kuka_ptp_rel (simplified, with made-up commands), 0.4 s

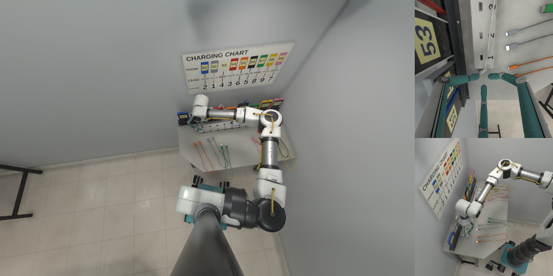R joints 87 6 -102 96 88 -70 -80, 488 181 73, -5 14 -99, -98 17 8, 25, tips 0 -19 199, 16 9 199, -16 10 199. Torso joints 431. Base. Camera 38 8 1080, 35 7 -93, 20 -98 0

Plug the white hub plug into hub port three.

PTP_REL {A1 -0.86, A2 -0.14, A3 0.79, A4 0.72, A5 -0.48, A6 1.34, A7 0.80}
GRIP(25.2)
